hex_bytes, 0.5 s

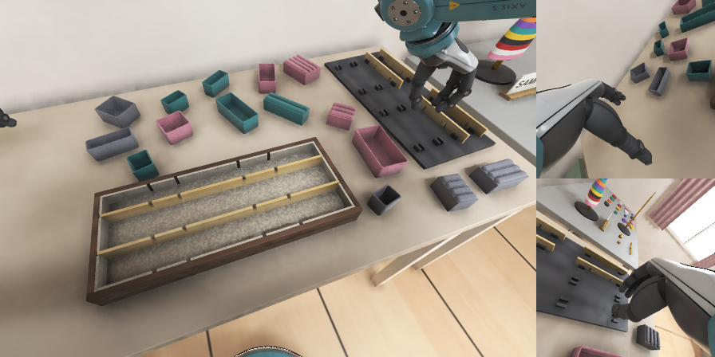R 309 299 399, 8 100 -1, 100 -8 5, 25, tips 16 27 124, 21 66 125, 4 67 125. L -427 267 253, 0 100 0, 0 0 -100, 96, tips 15 12 123, 21 -106 124, 4 -106 125. Base. Head 0 54. Camera 393, 0 81 59, 100 0 0

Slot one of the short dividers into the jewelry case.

9D8BB89557FB84A486BD6800800800800800800800800800800800800800800800000800800800800800800800800800800800800800800
